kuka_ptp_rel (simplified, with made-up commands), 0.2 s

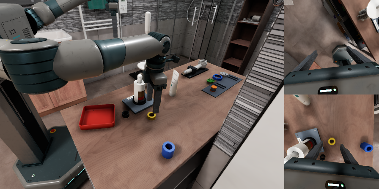R joints 97 40 -99 77 -84 87 -151, 712 -318 81, 0 0 -100, 13 -99 0, 75. L joints 115 42 -94 104 -69 97 -116, 563 215 252, 0 0 -100, 0 -100 0, 128. Torso joints 668. Camera 593 -798 491, 12 80 -59, 99 -14 2

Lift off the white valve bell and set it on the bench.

R: PTP_REL {A1 3.02, A2 -0.80, A3 1.60, A4 0.43, A5 1.58, A6 3.72, A7 -1.50}
